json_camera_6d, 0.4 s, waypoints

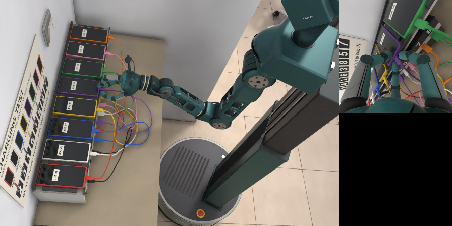R -256 -96 1253, -94 15 31, 34 52 78, 19, tips 0 -18 153, 16 9 152, -16 9 152. Base. Camera 1228, 17 -47 -87
{"arm": {"position": [-0.256, -0.096, 1.253], "rotation": [0.044, -0.839, 0.542, 0.338, 0.523, 0.782], "gripper": 0.019, "thumb": [0.000, -0.018, 0.153], "index": [0.016, 0.009, 0.152], "middle": [-0.016, 0.009, 0.152]}, "base": [0.000, 0.000, 0.000]}

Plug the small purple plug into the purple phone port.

{"arm": {"position": [-0.244, -0.100, 1.245], "rotation": [0.044, -0.839, 0.542, 0.338, 0.523, 0.782], "gripper": 0.021, "thumb": [0.000, -0.018, 0.153], "index": [0.017, 0.010, 0.153], "middle": [-0.016, 0.010, 0.152]}, "base": [0.000, 0.000, 0.000]}
